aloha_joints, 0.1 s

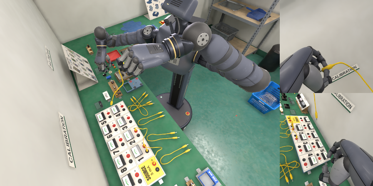R joints 61 60 -25 117 86 -94 30, 467 -249 371, -7 20 -98, 93 37 0, 12, tips 18 28 106, 17 66 108, 6 43 74, -10 41 66, -21 39 60. L joints 124 43 -77 85 90 -53 31, 602 117 677, 49 -44 -76, -72 29 -63, 0, tips 18 -36 105, 19 -56 107, 6 -45 63, -10 -43 56, -22 -42 51. Torso joints 718. Base. Camera 778 369 975, -39 -44 -81, -66 75 -9
[2.162, 0.744, -1.344, 1.476, 1.573, -0.924, 0.548, 0.00, 0.018, -0.036, 0.105, 0.019, -0.056, 0.107, 0.006, -0.045, 0.063, -0.010, -0.043, 0.056, -0.022, -0.042, 0.051, 1.069, 1.040, -0.431, 2.049, 1.508, -1.635, 0.526, 0.13, 0.018, 0.028, 0.106, 0.017, 0.066, 0.108, 0.006, 0.043, 0.074, -0.010, 0.041, 0.066, -0.021, 0.039, 0.060, 0.718, 0.000, 0.000, 0.000]

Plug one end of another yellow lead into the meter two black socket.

[2.163, 0.745, -1.342, 1.476, 1.574, -0.925, 0.547, 0.00, 0.019, -0.054, 0.095, 0.024, -0.037, 0.092, 0.006, -0.045, 0.062, -0.011, -0.043, 0.055, -0.022, -0.042, 0.051, 1.069, 1.040, -0.431, 2.048, 1.509, -1.636, 0.525, 0.13, 0.018, 0.027, 0.106, 0.018, 0.067, 0.107, 0.006, 0.044, 0.075, -0.010, 0.041, 0.066, -0.021, 0.039, 0.059, 0.718, 0.000, 0.000, 0.004]
